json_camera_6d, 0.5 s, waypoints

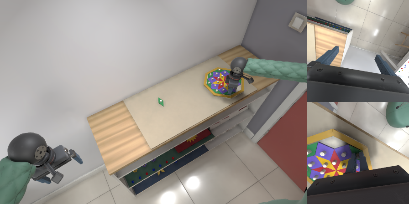R 474 -67 1161, 8 62 78, -34 75 -56, 11. L -321 246 674, 8 58 81, -83 49 -26, 110. Base. Camera 990, -8 -57 -82
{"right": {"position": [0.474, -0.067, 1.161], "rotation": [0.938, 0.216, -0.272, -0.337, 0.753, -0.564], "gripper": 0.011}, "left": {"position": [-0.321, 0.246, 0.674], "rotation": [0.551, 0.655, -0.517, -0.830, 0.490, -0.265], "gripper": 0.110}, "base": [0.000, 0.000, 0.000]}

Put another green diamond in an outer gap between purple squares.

{"right": {"position": [0.476, -0.062, 1.164], "rotation": [0.941, 0.230, -0.248, -0.330, 0.785, -0.524], "gripper": 0.000}, "left": {"position": [-0.321, 0.246, 0.674], "rotation": [0.551, 0.655, -0.517, -0.830, 0.490, -0.265], "gripper": 0.110}, "base": [0.000, 0.000, 0.000]}
